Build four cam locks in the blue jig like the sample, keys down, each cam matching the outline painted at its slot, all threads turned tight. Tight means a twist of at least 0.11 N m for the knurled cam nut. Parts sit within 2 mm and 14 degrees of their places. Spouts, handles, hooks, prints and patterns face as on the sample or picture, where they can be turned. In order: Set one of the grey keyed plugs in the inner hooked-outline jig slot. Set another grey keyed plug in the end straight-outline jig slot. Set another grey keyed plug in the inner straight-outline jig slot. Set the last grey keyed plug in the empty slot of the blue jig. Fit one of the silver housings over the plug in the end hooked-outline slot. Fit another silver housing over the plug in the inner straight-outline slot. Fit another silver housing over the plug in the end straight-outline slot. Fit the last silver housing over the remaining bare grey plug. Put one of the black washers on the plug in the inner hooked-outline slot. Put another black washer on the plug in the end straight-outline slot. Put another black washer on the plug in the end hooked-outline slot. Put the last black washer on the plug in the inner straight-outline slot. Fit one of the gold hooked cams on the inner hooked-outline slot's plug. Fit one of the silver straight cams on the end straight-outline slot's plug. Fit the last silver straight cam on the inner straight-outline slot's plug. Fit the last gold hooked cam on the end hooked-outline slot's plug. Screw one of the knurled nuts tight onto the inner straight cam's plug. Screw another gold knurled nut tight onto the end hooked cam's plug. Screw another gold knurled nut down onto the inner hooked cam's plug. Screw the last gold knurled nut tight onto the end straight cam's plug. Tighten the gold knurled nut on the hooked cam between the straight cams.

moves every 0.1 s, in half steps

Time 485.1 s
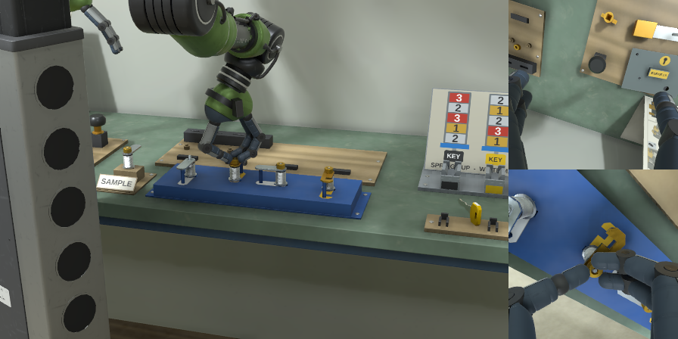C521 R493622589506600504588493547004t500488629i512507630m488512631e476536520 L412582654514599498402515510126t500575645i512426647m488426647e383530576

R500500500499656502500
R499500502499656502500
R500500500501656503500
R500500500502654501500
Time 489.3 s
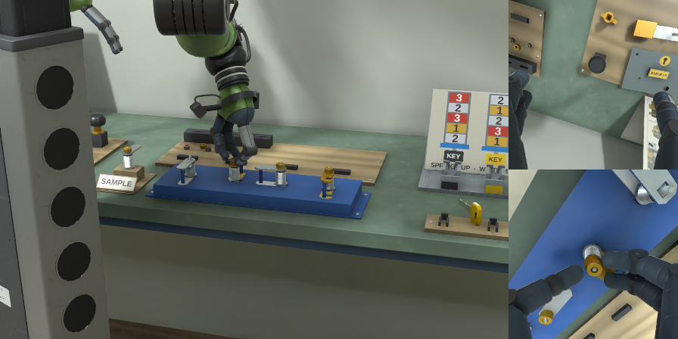C521 R493622589496600506443493582018t500482629i512517630m488517630e483536519 L412582654514599498402515510126t500575645i512426647m488426647e383530576

R503498499501350498500
R503498499501350498500
R503498499501350498500
R500500500499350497500
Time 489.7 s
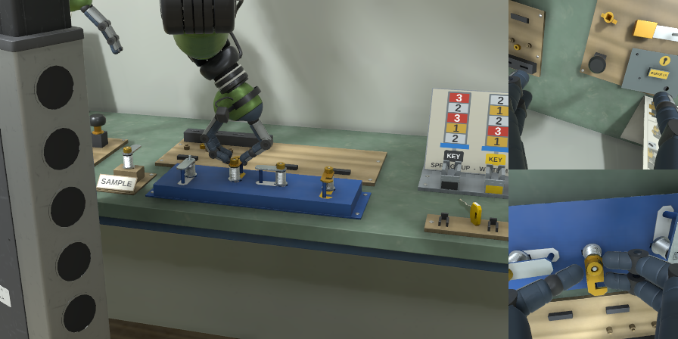C521 R493622589493600502404492526018t500482629i512517630m488517630e485534511 L412582654514599498402515510126t500575645i512426647m488426647e383530576

R500500500499364497500
R500500500501384498500
R500498500501420498500
R500498500503454499500
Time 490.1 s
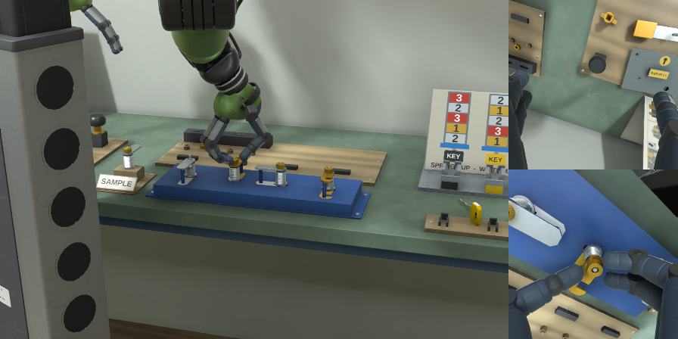C521 R493622589494600497410493457018t500482629i512517630m488517630e486531504 L412582654514599499402515510126t500575645i512426647m488426647e383530576

hold
hold
hold
R500500500
